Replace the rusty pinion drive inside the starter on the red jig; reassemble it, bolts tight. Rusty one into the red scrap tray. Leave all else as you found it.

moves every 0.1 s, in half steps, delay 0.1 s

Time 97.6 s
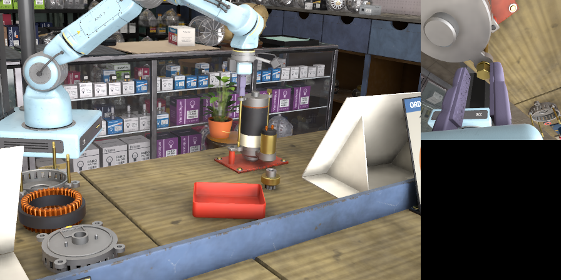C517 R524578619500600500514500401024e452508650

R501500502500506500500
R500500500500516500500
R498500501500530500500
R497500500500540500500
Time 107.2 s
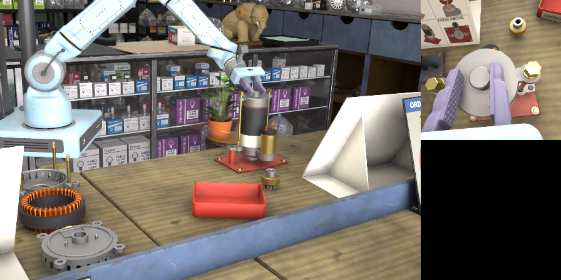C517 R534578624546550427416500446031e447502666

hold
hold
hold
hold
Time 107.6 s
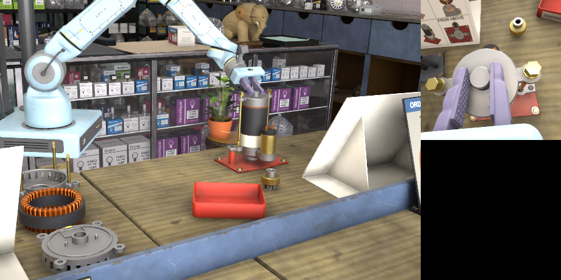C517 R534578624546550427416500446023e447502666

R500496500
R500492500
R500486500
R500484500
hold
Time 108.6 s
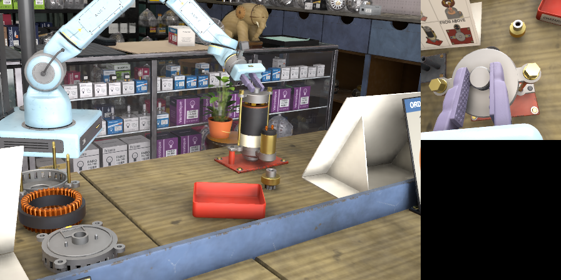C517 R534575624546550427416500446023e445501665

R498460504
R489460516
R479474532
R470488543
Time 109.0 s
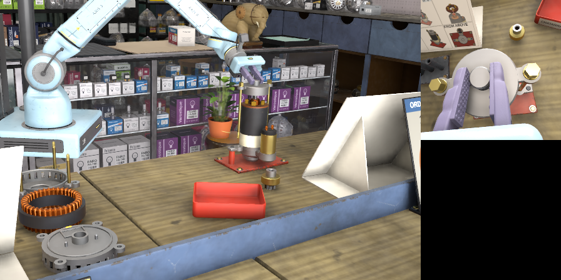C517 R533569625546550427415500447023e442498666

R463494544
R451500525
R442504500500502500500
R437508471500512500500
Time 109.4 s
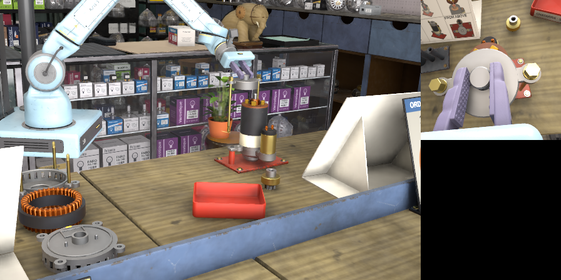C517 R525568633546550427416500446023e436493669

R434512455500524500500
R440516448500540500500
R444520447499552498500
R451524450500554500500
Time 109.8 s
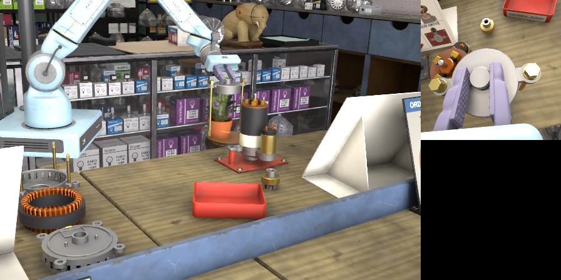C517 R511570625533550420408500462023e433491668

R449522451500554500500
R448520449500556500500
R448522452498556501500
R449522454498556501500
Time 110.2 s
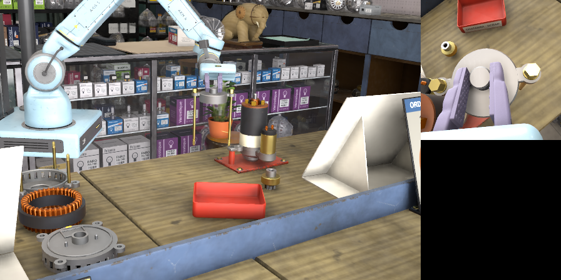C517 R500575614498550414400500502023e440496667

R449522454500556500500e534532469
R450520455499556498500e532530463
R451520457499552498500
R459518463500544500500
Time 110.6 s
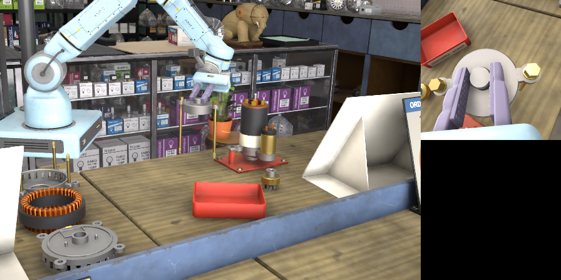C517 R489580603463550422410500543023e448503661

R467518470500538500500
R478524482500526500500
R488528491498512501500
R495520496498504501500
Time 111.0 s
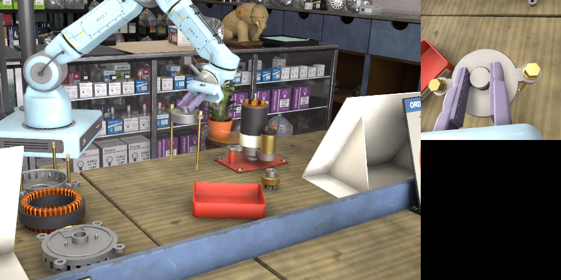C517 R481585597442550436426500567023e453508655

hold
hold
hold
R496510498503500498500
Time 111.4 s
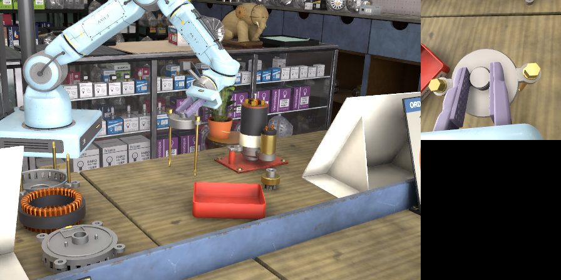C517 R481588596441550437427500568023e454510654

R491520495509500495500
R482516483516500488500
R474508472522500480500
R466508466529500472500
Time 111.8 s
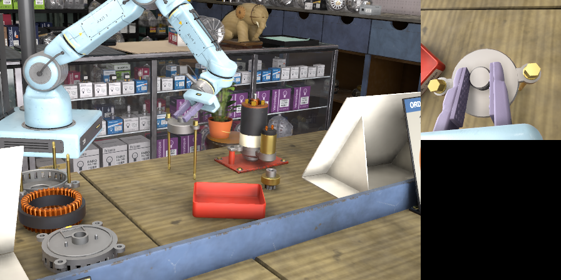C517 R479591595443556440427498568023e452508651

R462512461533502467500
R462516461533502467500
R463520463534500469500
R465524464534500469500
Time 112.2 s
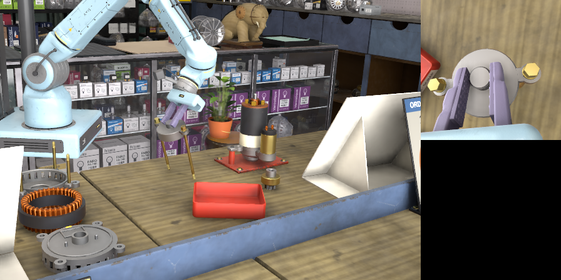C517 R471594586458579456427499568023e440498637

R465528464536500467500
R466532466536500467500
R470534468534500466500
R472536471534500466500
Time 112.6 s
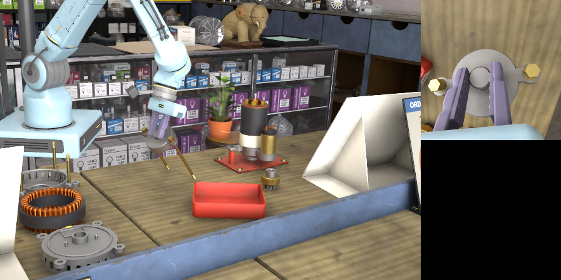C517 R463600579479596479426498567023e428493621

R474540472534502469500e447514415
R475544474534502469500e452526416
R477548477536500467500e447534409
R480546480532500470500e441542407
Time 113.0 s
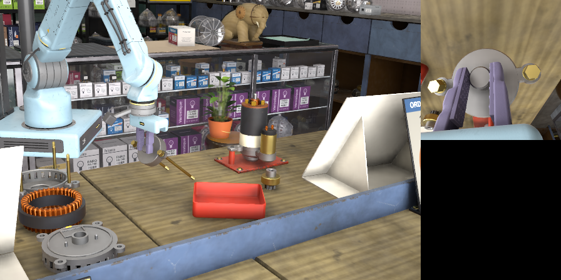C517 R459608573499600501426499568023e416496603

R486540485528500474500e437546412
R491534492524500476500e440548423
R492528493521500478500
R494526495519500482500
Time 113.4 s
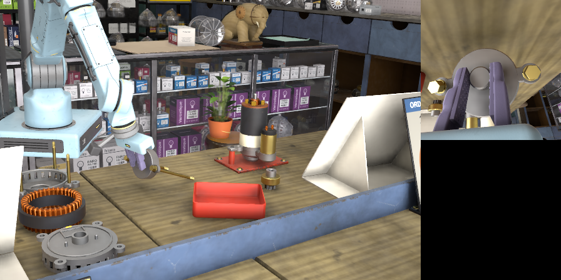C517 R455618569522594525426500567023e403505585

R495526494518500484500
R496522495513500487500
R497516500507500492500
R500508503503500498500
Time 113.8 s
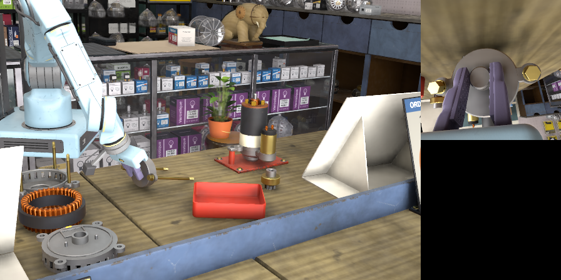C517 R453623567533587536426500567023e395514574

R500504500502500499500
hold
hold
R500502500500500500510
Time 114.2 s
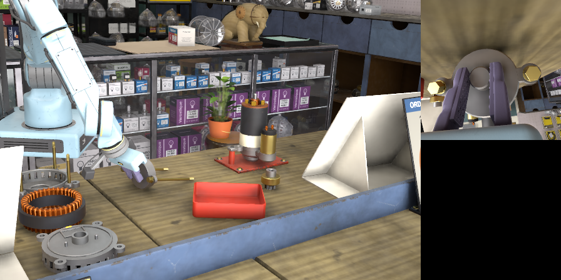C517 R453624567534586538426500567023e393516573

R500502500500500500508
hold
hold
R500498500
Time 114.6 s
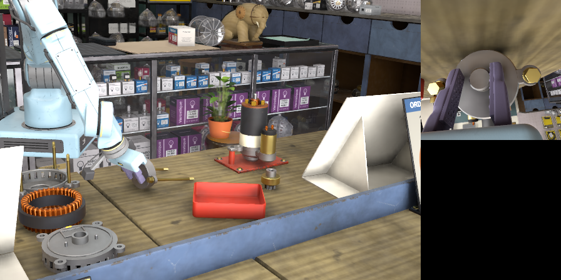C517 R453625567534586538426500567032e393516572

R498486501
R496470505
R497450502
R501432502
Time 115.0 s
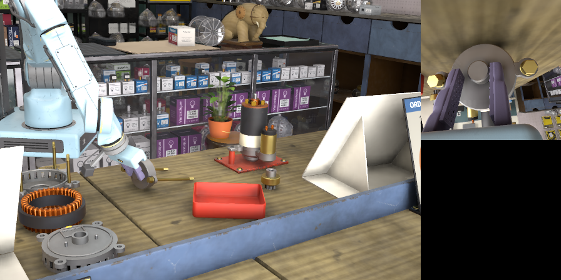C517 R453622568534586538426500567032e393513574

R509422505496498501500
R517422512488496501500
R537438525478494502500
R555454538470490503500
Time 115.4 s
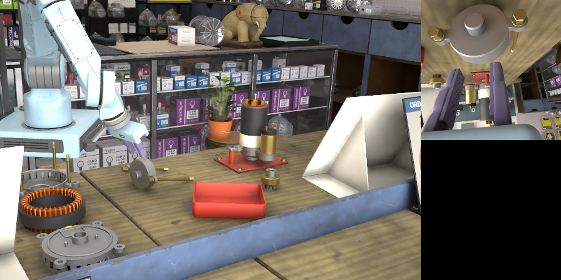C517 R455606569533588534425503566032e392502584

R568464549464486505500
R573466552459486506500
R573468552459486506500e564464589
R576468552459484506500e558474584
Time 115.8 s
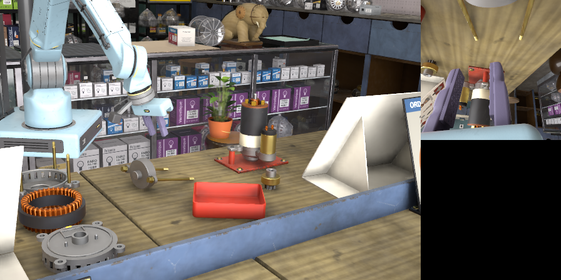C517 R466598578529594516420514558032e404491601

R576468552458484507500e556482583
R573468552457484510500e554488580
R573466552459484512500e554496572
R572468550461486512500e551504566
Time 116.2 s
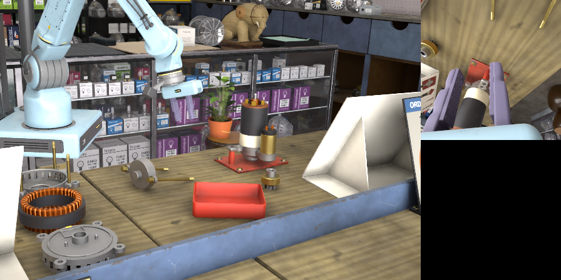C517 R484590591523596486412526539032e416487619

R574468549461486515500e557510570
R576466552459486516500e561516572
R576464552459486516500
R573466552461486518500
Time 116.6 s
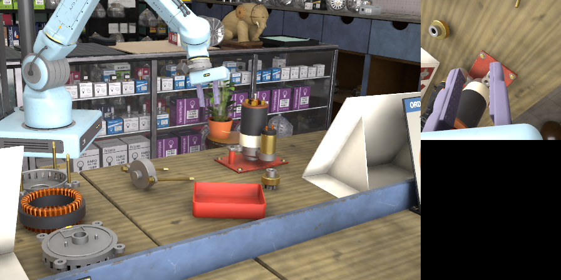C517 R500582602516590460406526522032e427489634

R574464554460486521500
R574464554460488521500
R573464552463490521500
R572466553463490521500
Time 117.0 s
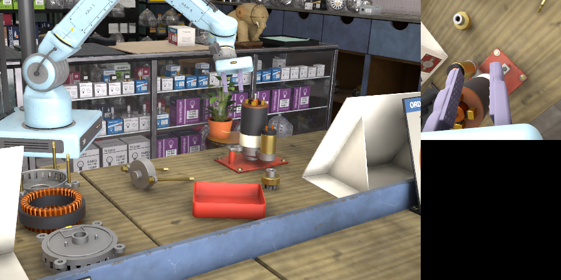C517 R516574614509577437402517506032e441496648

R561476546468492520500
R552486538473492518500
R534508521483496511500
R516526511491498505500
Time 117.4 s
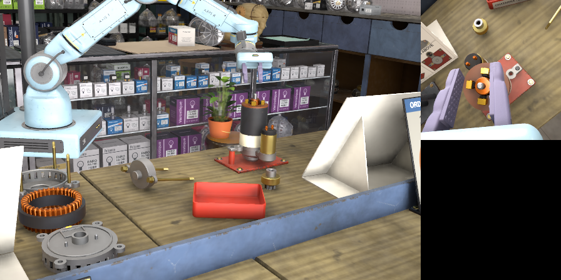C517 R530569624503561421400502498032e452508662

R505522504
hold
hold
R502514496500500500495
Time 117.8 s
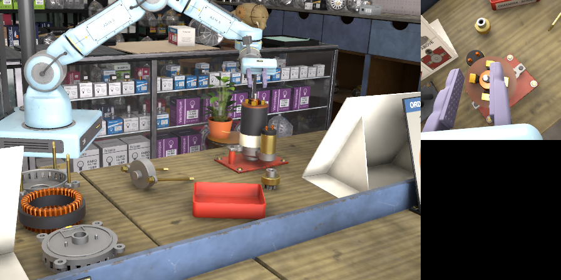C517 R532572626503557418400500497032e455513664

R506526495
R508532497
R504528499
R503522500
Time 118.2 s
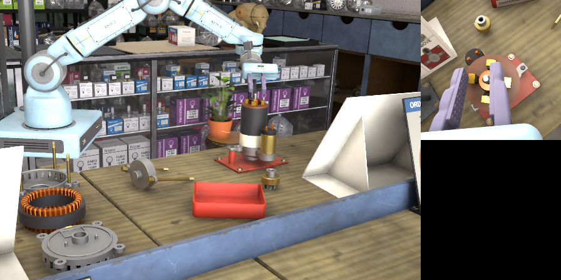C517 R533577625503557418400500497027e457515664

R504516499
R504510499
hold
hold
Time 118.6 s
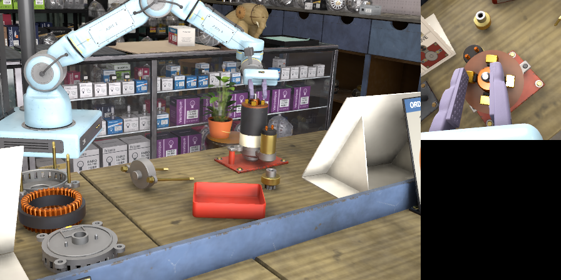C517 R534581625503557418400500497027e459518664

hold
R500500500500500500474
hold
hold
hold
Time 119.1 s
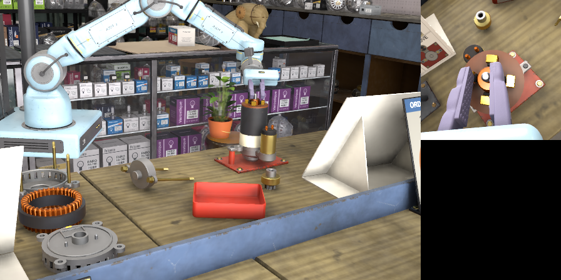C517 R534581625503557418400500497014e459518664

hold
hold
R500490500
R500474500
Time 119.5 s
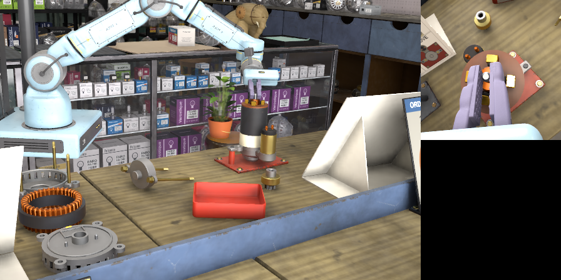C517 R534581625503557418400500497009e459518664

R500454500
R500438503
R500422503
R501404502
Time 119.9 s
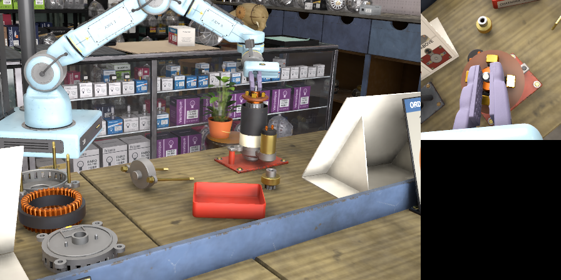C517 R534573625503558418400500497009e457515664

R496394501
R484398502499502498500
R461428502497508500500
R431472503500514500500e459452499
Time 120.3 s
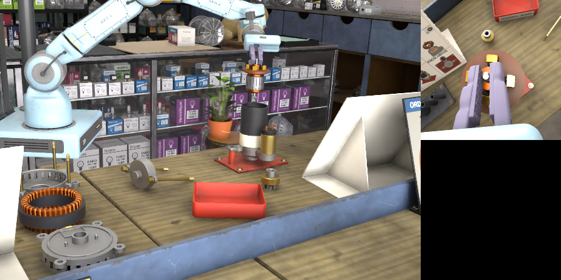C517 R533552625502558418400500497009e451508665

R411514506500518500500e455452497
R405540505500520500500e462460499
R412558507500518500500
R421570506500518500500
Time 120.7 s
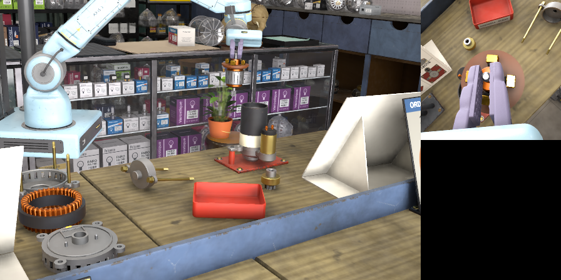C517 R515553626492558419400500509009e442498665

R432578504500514500500
R445584504500512500500
R462586504500508500500
R477590503500506500500
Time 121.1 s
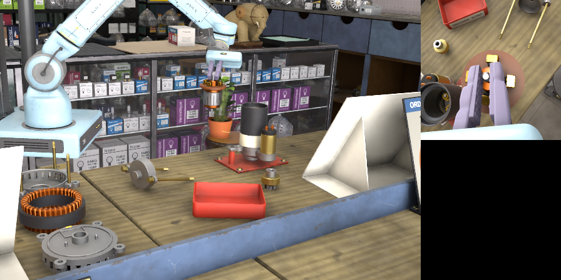C517 R501570627484558420402500520009e441497665

R487590503
R494588502
R497574502
R500556503
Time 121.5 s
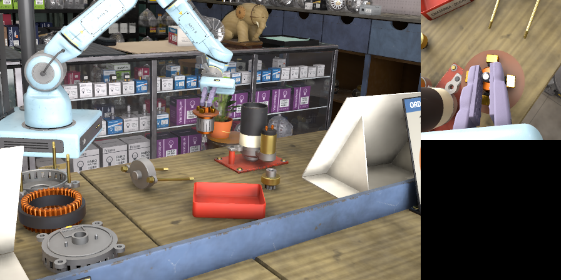C517 R497588627482558420403500523009e449504665

R500530503
R500512500
R500498500
hold
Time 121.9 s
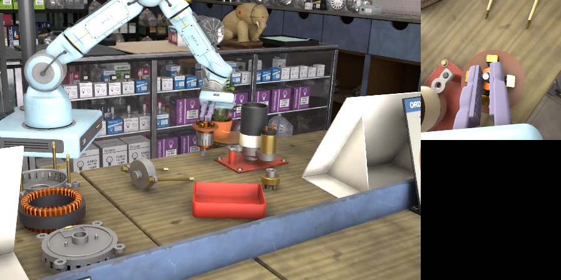C517 R498599627482558420403500523009e453509665

hold
hold
R500510500
R498522497502500499500
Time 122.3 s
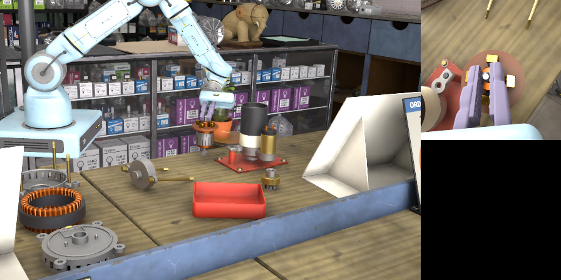C517 R498599627482558420403500523009e453509665

R496518488510500497500e501498469
R493506478522500496500e487480447
R491502466532500493500e476468433
R491506462540500489500e470464422
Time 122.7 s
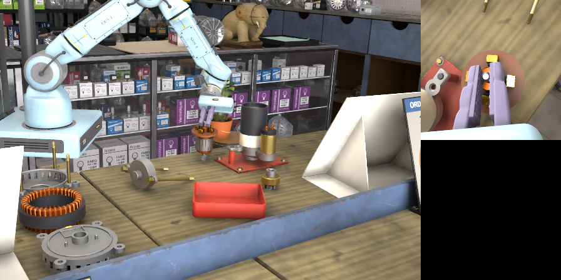C517 R497603624483565426403500522009e453509659

R488510459544500489500
R488512459543500490500
R491516462543500490500
R491520462544500491500
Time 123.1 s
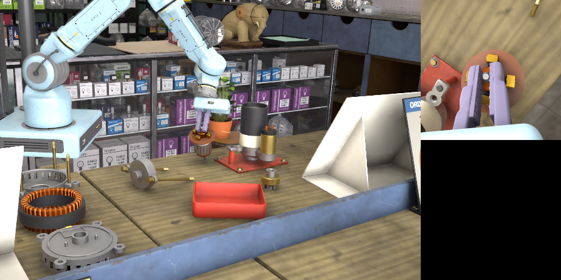C517 R495606615489586450403500522009e446502641

R489522463545500490500
R490526467544500489500
R492528471544500489500
R494530472543502490500
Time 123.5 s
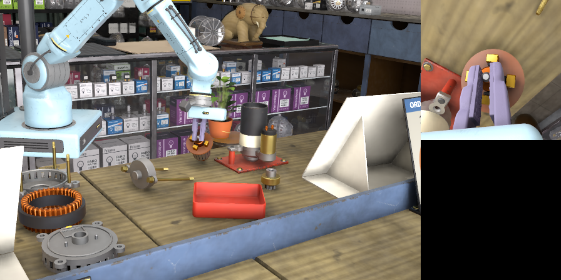C517 R493611607496598481402500522009e439502620

R495530474543502490500
R496528478540500489500
R495520484534500491500
R496514488529500492500
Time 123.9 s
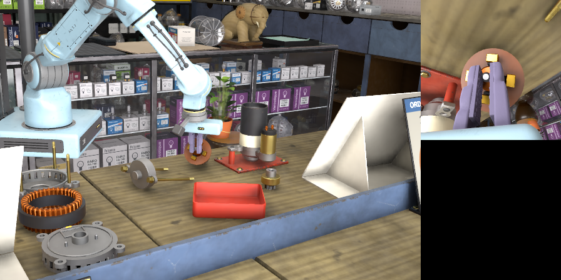C517 R492618602503599511403500523009e431511598

R498512491525500493500
R498512491524500494500
R498512494515500496500
R499512498509500498500
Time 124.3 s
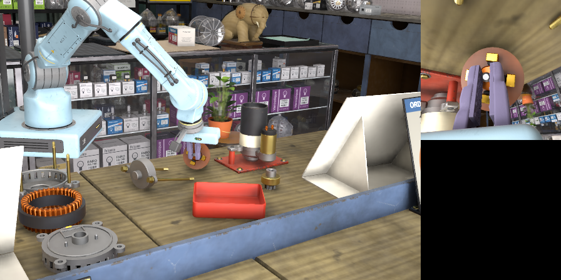C517 R491621599507595531403500522009e425520585

R500510500
hold
hold
hold
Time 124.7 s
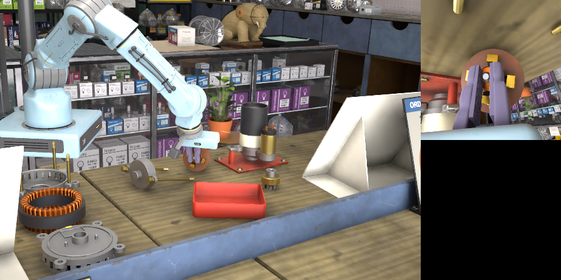C517 R491623599508593535403500522009e424523582

R500504503500500500517
hold
hold
hold
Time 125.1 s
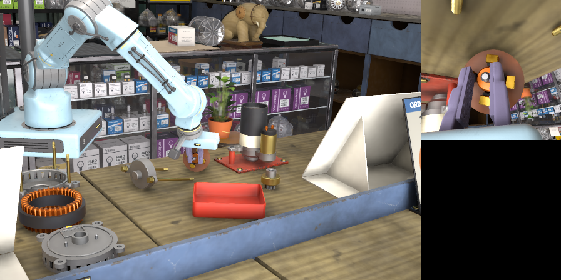C517 R491623599508593535403500523019e425523582

hold
hold
R497494500
R496480501
R496462501
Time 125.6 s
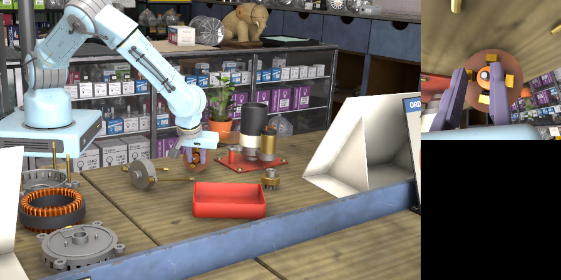C517 R491622599508593535403500522027e424523582

R499444498
R504426502
R509416508497500500500
R523420520492500503500
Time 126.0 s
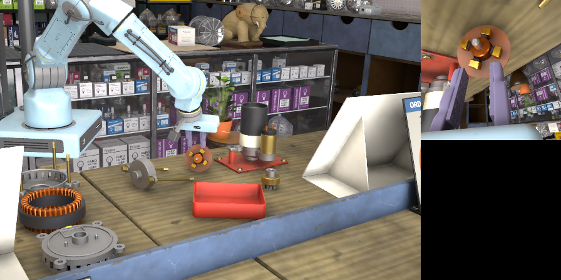C517 R491609599508593535403500523027e421515585

R539432533488500504500
R553446545485500504500
R559452550481500505500
R563452552481500505500
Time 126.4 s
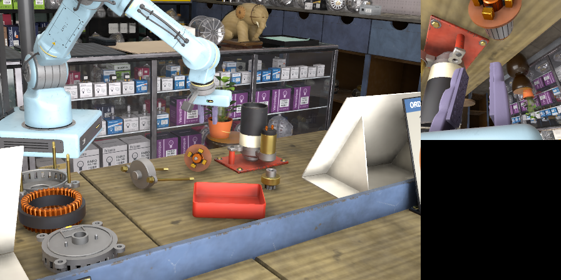C517 R500595607506597525403500523027e424506596

R564452554481500505500
R562454553481500505500
R560456552481500505500
R557460547481500505500
